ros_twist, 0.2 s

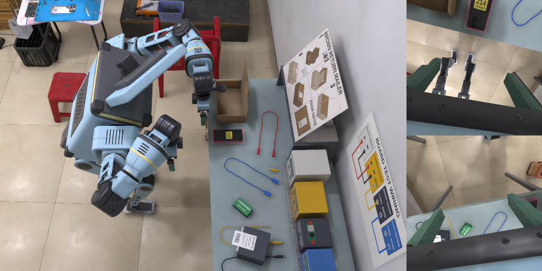R 299 -311 298, 0 0 -100, 0 100 0, 110. L 425 -79 247, 0 0 -100, 0 -100 0, 110. Base. Camera 402 -1023 1679, 1 50 -87, 100 -3 0

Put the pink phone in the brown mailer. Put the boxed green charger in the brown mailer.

right_twist: {linear: {x: 0.050, y: -0.052, z: -0.090}, angular: {x: 0.05, y: -0.29, z: -0.13}}
right_gripper: {position: 0.110}
left_twist: {linear: {x: 0.036, y: 0.004, z: -0.045}, angular: {x: 0.00, y: 0.00, z: 0.00}}
left_gripper: {position: 0.110}
cmd_vel: {linear: {x: 0.000, y: 0.000}, angular: {z: 0.00}}
